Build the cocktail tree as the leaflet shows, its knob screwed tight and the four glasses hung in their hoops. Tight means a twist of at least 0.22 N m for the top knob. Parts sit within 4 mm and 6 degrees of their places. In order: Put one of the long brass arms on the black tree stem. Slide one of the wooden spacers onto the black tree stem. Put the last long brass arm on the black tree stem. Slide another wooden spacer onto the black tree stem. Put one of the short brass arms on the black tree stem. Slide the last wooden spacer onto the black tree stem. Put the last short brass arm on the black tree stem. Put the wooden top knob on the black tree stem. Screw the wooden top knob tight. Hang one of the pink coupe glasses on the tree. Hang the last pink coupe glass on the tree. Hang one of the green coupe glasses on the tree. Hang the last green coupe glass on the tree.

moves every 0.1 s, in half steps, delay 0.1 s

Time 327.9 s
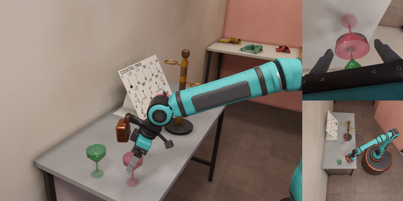C525 R489652446459591503490499400100

hold
R502498500500500500497
hold
R502496500500500500497
R502496500
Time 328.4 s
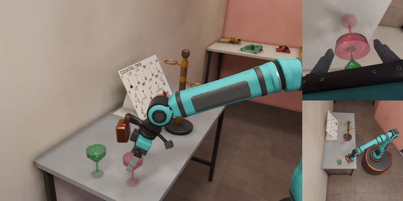C525 R489652446459591503490499400097

R502496500500500500497
hold
R502498500500500500497
hold
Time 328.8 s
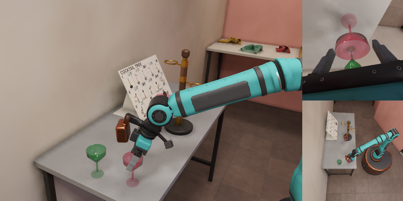C525 R489652446459591503490499400090

R502498500500500500497
hold
R502496500500500500497
hold
